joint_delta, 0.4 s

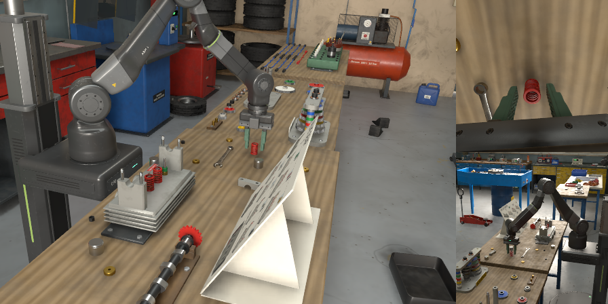R joints -37 49 82 0 49 127, 523 270 850, 0 0 -100, 100 1 0, 44. Torso joints 445. Base. Camera 797 -1052 1400, -25 88 -40, 96 29 5

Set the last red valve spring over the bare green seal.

R501502497501505499456 B500500500
